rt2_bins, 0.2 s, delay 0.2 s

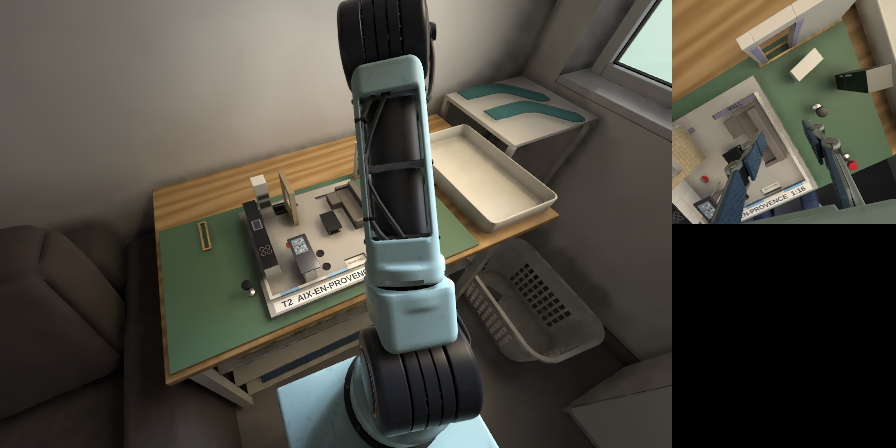R 571 -237 180, -1 0 -100, -18 -98 1, 60. Base. Camera -9 108 729, 58 -23 -78, -36 -93 0

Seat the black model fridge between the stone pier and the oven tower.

0 128 128 128 128 128 128 144 129 106 128
